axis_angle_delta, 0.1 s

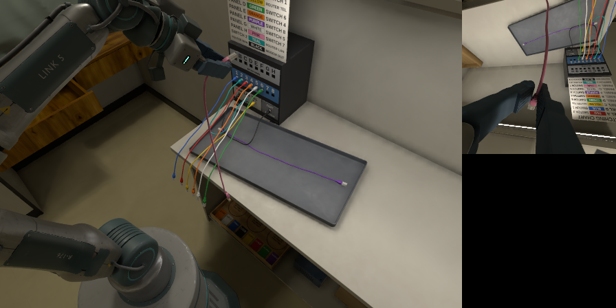R 416 -2 1316, 67 -18 -72, 37 92 12, 10. Base. Camera 61 -424 1681, 40 50 -77, 70 -71 -9

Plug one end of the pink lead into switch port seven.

position: -4.0 3.0 -0.2; rotation: -0.23 0.03 0.97 9.1; gripper: 0.0
base: 0.0 0.0 0.0
